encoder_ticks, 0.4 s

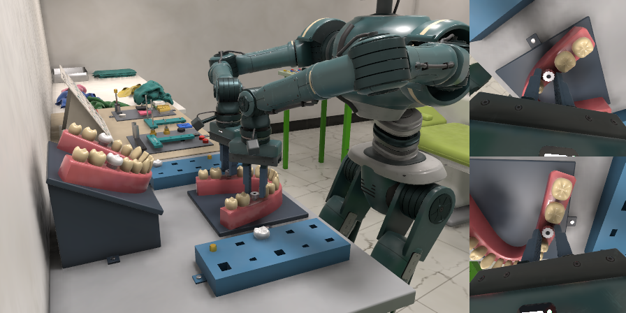R joints 79 29 -90 103 -101 87 -120, 427 -77 74, 1 0 -100, 25 -97 0, 24. L joints 98 26 -112 104 -88 70 -56, 425 82 75, 1 0 -100, 75 -66 0, 24. Torso joints 428. Base. Camera 799 886 469, -35 -88 -33, -92 38 -2
2947,2375,1029,3220,899,3043,683,24,3158,2349,773,3230,1044,2849,1415,24,428,0,0,2048

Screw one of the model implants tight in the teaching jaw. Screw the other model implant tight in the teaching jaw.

2951,2375,1026,3220,902,3041,608,24,3157,2348,775,3228,1044,2851,1492,24,428,0,0,2048
